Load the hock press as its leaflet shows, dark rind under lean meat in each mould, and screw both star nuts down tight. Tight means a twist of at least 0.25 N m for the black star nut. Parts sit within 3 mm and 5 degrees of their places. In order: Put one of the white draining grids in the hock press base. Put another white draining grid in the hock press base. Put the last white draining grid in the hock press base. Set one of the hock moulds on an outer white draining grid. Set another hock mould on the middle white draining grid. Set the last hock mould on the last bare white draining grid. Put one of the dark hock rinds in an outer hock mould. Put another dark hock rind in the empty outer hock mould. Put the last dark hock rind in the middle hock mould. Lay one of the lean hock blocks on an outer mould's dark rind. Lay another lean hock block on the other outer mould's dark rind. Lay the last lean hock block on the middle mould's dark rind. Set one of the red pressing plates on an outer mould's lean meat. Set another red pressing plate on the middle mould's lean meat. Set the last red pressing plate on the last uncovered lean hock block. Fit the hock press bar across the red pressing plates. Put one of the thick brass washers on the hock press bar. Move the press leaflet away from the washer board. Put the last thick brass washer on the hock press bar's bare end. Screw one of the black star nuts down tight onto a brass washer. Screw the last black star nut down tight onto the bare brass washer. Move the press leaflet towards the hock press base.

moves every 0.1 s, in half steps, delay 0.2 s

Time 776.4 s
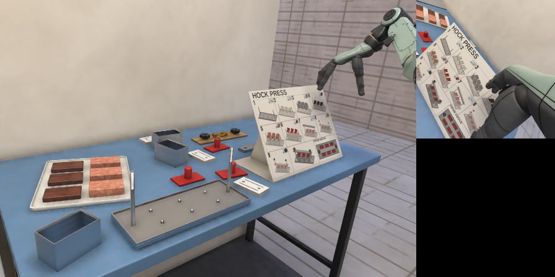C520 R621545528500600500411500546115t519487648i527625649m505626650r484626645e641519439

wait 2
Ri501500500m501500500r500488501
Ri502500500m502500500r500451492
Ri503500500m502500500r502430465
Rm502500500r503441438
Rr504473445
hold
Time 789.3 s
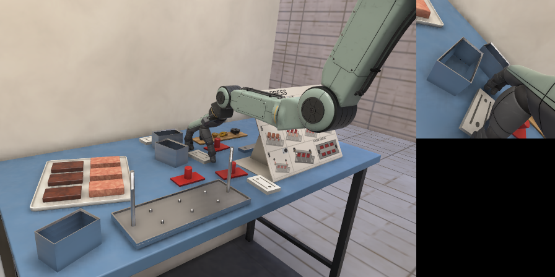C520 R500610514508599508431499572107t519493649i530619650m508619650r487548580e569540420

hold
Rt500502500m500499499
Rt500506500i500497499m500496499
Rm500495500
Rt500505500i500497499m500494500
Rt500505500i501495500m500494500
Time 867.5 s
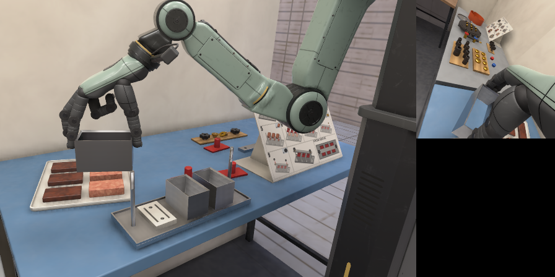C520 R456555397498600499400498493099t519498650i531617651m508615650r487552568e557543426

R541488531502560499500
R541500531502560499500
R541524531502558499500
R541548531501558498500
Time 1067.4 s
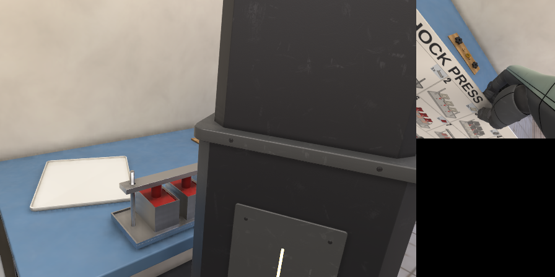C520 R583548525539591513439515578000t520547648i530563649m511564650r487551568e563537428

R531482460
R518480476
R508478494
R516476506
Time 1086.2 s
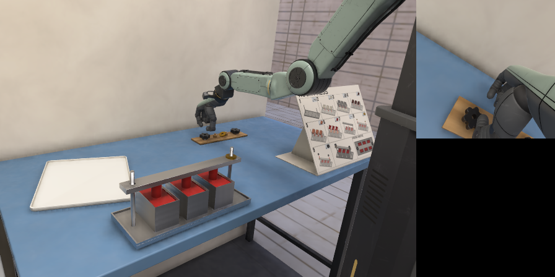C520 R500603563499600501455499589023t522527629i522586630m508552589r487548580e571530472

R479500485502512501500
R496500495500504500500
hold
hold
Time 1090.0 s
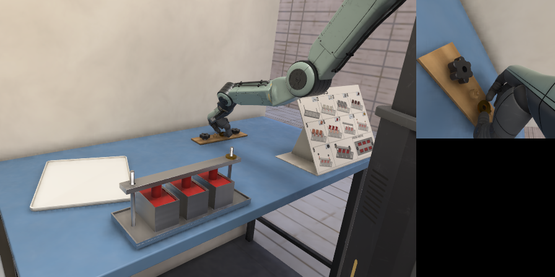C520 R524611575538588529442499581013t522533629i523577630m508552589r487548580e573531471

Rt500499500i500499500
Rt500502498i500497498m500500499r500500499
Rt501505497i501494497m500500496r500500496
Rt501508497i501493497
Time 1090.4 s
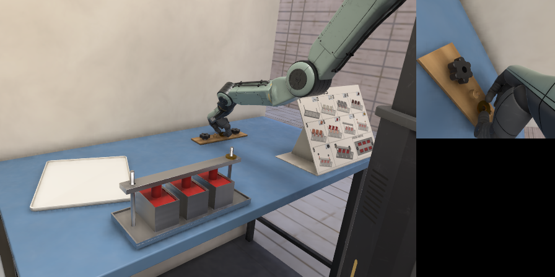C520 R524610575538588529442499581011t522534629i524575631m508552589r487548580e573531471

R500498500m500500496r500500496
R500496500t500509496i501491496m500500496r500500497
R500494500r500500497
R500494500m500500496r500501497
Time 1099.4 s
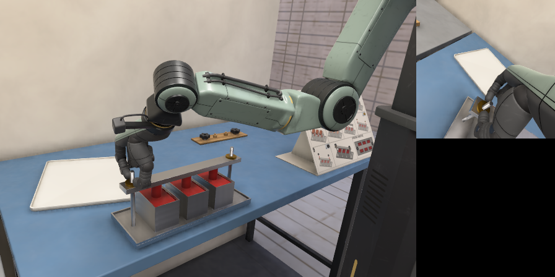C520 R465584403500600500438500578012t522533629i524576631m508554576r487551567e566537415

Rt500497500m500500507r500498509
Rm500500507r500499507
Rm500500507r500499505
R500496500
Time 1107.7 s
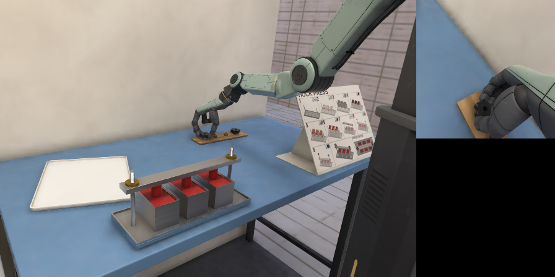C520 R503605560497600502410496544031t520531648i530581649m508581649r487549571e577529478

Rr500501497
hold
hold
R501486491r500502499
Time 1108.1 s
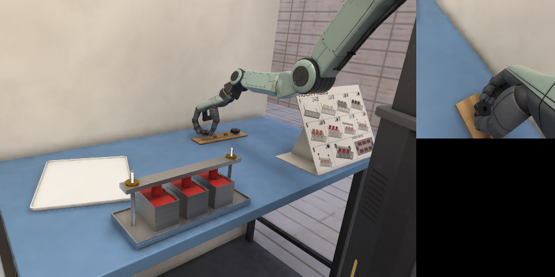C520 R503603560497600502410497543031t520531648i530581649m508581649r487550568e577530477

R503474476
R506468457
R510468438500502500500
R513468423
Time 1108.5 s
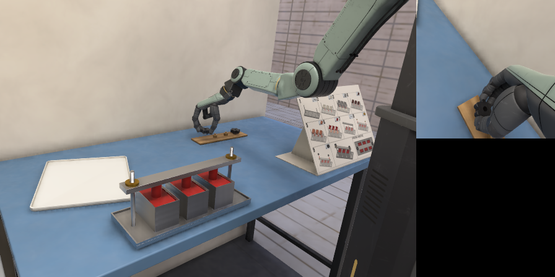C520 R504598554497600502410496543031t520531648i530581649m508581649r487552567e580533471

R515470412498502499500
R514470405498502499500
R516470404498502499500
R517470402498502499500
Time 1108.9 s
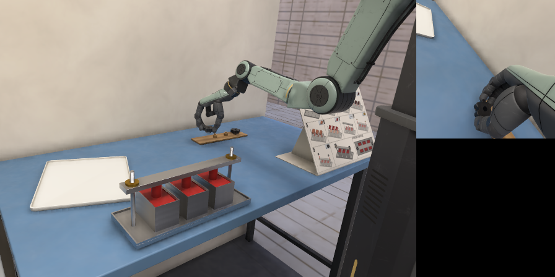C520 R507591536497600502411496545031t520531648i530581649m508581649r487552567e587541455

R516470404497502501500
R514472402496502500500
R516472404497502498500
R516472404498502499500
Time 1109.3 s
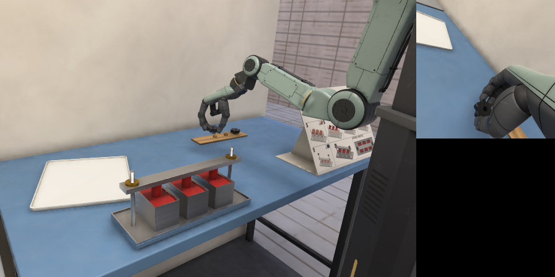C520 R510584514497600502412496547031t520531648i530581649m508581649r487552567e597545439

R516470404497502501500
R514470402497502501500
R514472402498502499500
R516472404498502499500
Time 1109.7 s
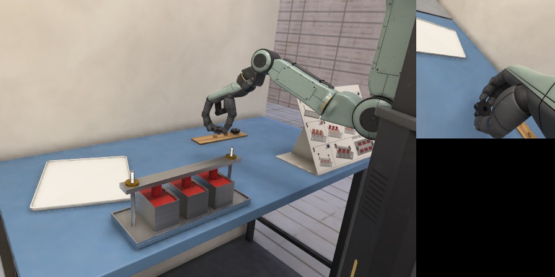C520 R514578492497600502413496549031t520531648i530581649m508581649r487552567e608545428

R516470404
R516470404497502501500
R514472405
R512476409497502498500
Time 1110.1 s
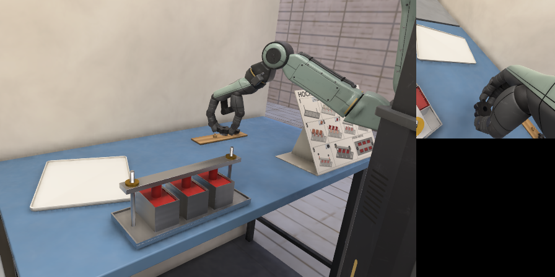C520 R517571471497600502414496551031t520531648i530581649m508581649r487552567e620544423

R511480415t501523493i499488497
R510488428497502501500
R508498441
R504512463
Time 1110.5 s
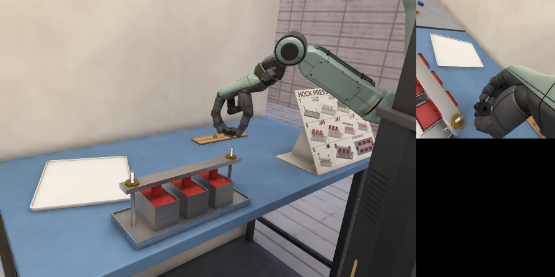C520 R520566453497600501415496552031t519531648i531581649m508581649r487552567e629542426

R503522483
R500516496
hold
hold
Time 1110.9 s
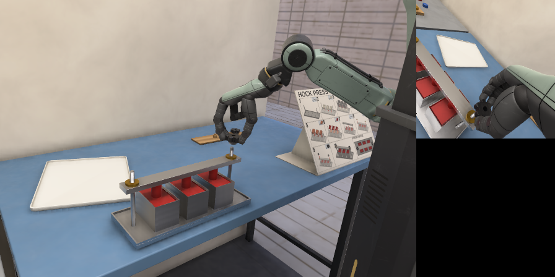C520 R521569447497600501415497552031t519531648i531581649m508581649r487552567e632541428

R500500500
hold
R499504497
R499508497500502500500
R500510500
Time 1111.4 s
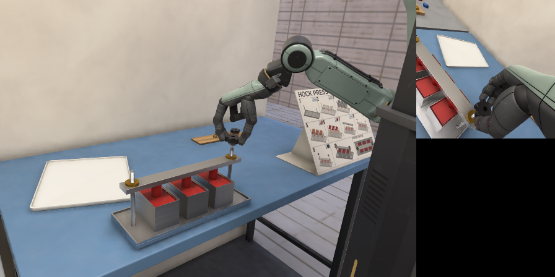C520 R521570447497600500415497552031t519531648i531581649m508581649r487552567e632541428

R500508500
R500508500
R500508500
hold
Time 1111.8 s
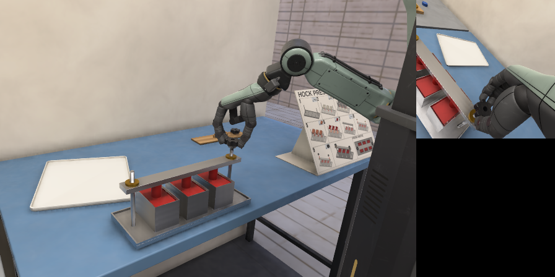C520 R521572447497600500415497553031t519531648i531581649m508581649r487552567e633541428

hold
hold
R500508500500502500500
R503516499500504500500
R503518499
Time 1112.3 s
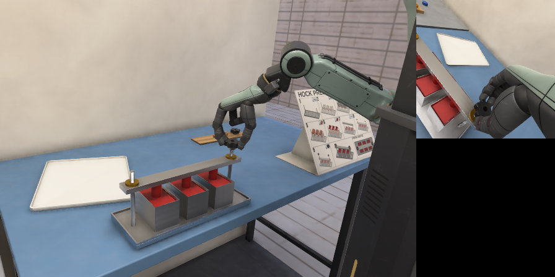C520 R521573447497600500415497553031t519531648i531581649m508581649r487552567e633541428

R500518500
hold
R501502498500504500500
R501502498499524497500
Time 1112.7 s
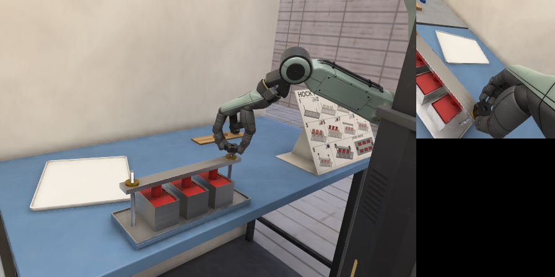C520 R521576447497600501416497555031t519531648i531581650m508581649r487552567e634541428

R500502500499546497500
R500502500500556496500
R500502500500566496500t503522494i498487497m499488496
R500502500499574497500
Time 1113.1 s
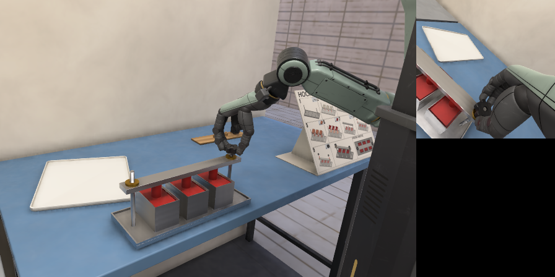C520 R521576447498600501431498573031t519531648i531581650m508582649r487552567e628542432

R500500500498556499500
R501500498499526497500
hold
hold
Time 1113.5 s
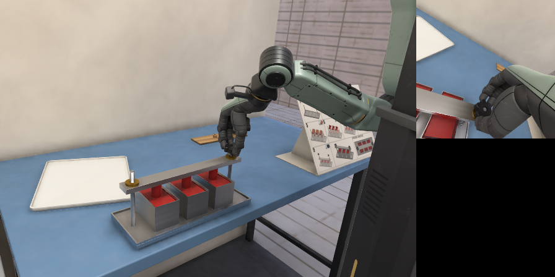C520 R521576447499600502469498595031t519531648i531581650m508581649r487552567e616544433

Rt502516496i499491498m500492497
Rt500505499i500497499m500498499
Rt500499500i500501500m500501500
hold
Rt500499500
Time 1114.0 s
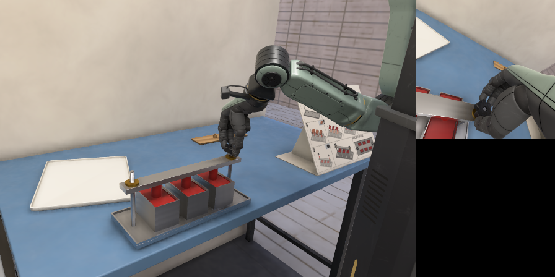C520 R521576447500600502470498595033t519530648i531582650m508583649r487552567e616545433

Rt500499500i499500500m500501500
Rt500497500i500502500m500503500
Rt500497500i500503500
R500500500
Rm500499500r500499502
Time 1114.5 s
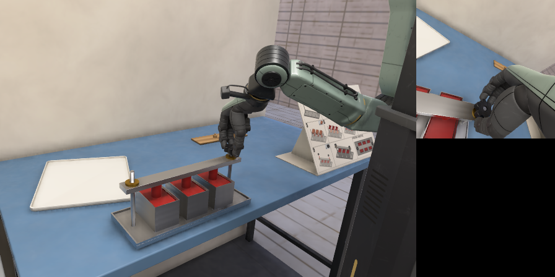C520 R521576447500600501470499595039t519527648i531585650m508586649r487552567e616545433

R499500502m500500501r500498506
R499496506
R494492510m500501500r500499506
R476494511500502500500r500499506
R463498514r500498505
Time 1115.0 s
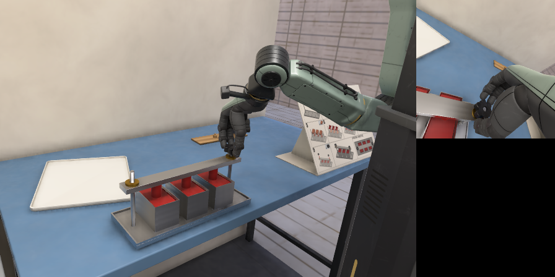C520 R521576448500600501470499595041t519526648i531586650m508586650r487550573e615545432

R462500526r500499503
R474500538t503507500
R495500546t501509500
R514500546t498510499
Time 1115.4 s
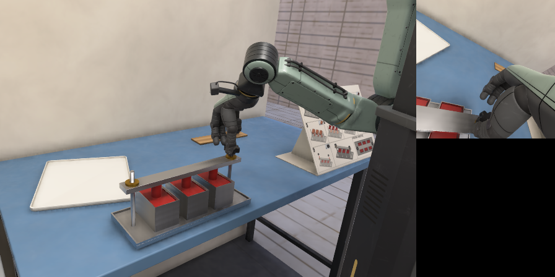C520 R514576452500600501471499596049t521519649i531586650m508587650r487549578e608545431

R535500534t495508499
R546500517t493504499
R546502494
R539502475t494497500
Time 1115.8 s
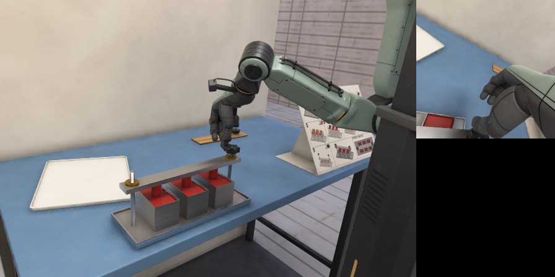C520 R517575460500600501471499596036t523531648i531586650m508587650r487549579e614545430

R524504461t496494501
R507504455t498492501
R486502458t501490502
R468502468t504491501
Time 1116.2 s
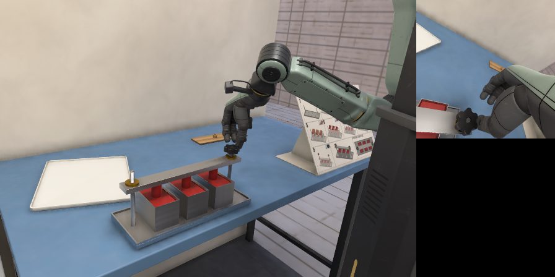C520 R524576455500600502471498596034t515533647i531586650m508587650r487549579e619544432

R456502484t506494501
R454500502t508497501
R462498523t508502501
R474498538t506506500
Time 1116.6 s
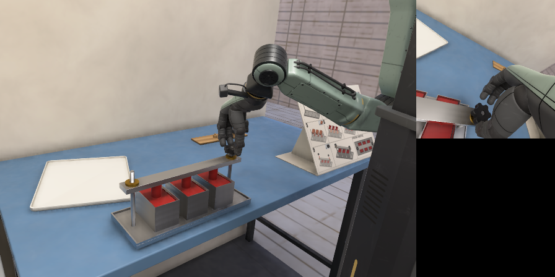C520 R518576449500600502470498596048t515519649i531586650m508587650r487549579e611545431

R494500543t503509499
R513500543t499511499
R534500533t495509499
R546500517t493506499
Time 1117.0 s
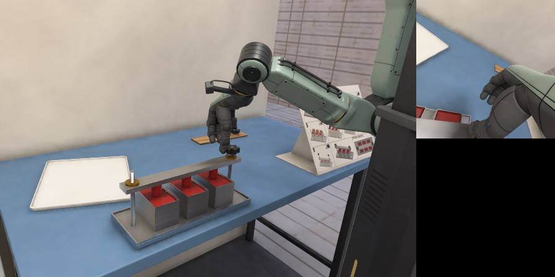C520 R514576457500600501471499596046t527521649i531586650m508587650r487549579e609545431

R548502495t492502499
R542502474t492497500
R525504459500498500500t494493501
R507504455t496491502
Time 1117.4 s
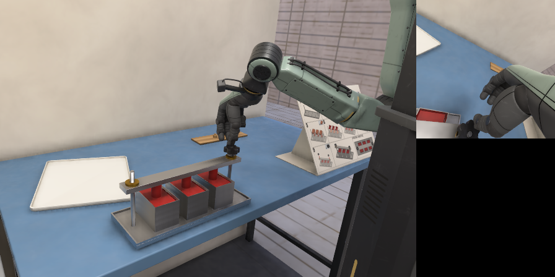C520 R522576459500600501471499596033t521534647i531586650m508587650r487549579e618544431

R486504458t500489502
R467502465t503491501
R457502482t506494501
R454500502t507497501
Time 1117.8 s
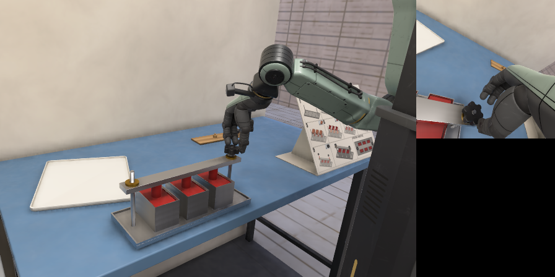C520 R523576451500600502470498596041t513526648i531586650m508587650r487549579e616544432

R462500523t507502500
R474498538t506505500
R496498545t503508499
R508500543t500511499
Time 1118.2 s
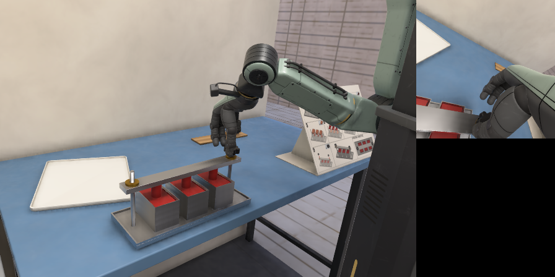C520 R514576452500600501470499595051t521516649i531586650m508587650r487549579e608545431

R512500526t495511499
R508500510t493508499
Rt493504499
Rt494502500
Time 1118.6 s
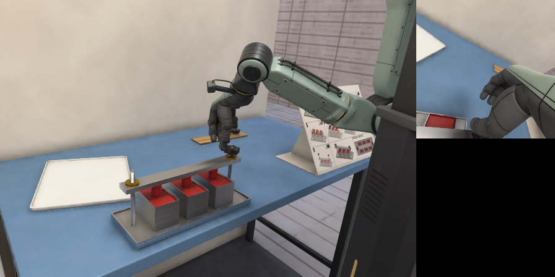C520 R514576459500600501471499596040t525527648i531586650m508587650r487549579e610545431

Rt494500500
Rt495499500
Rt496498500
R511500502t496497500
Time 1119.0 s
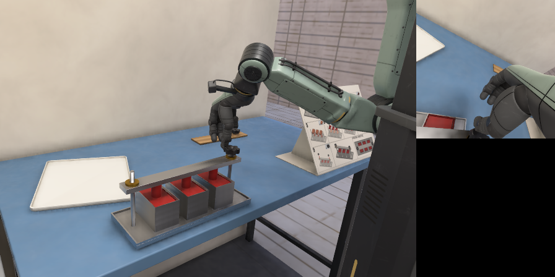C520 R514576459500600501471499596038t520530648i531586650m508587650r487549579e610545431

R528500508t496496500
R542500505t496495500
R545502488t497493501
R539502472t498492501
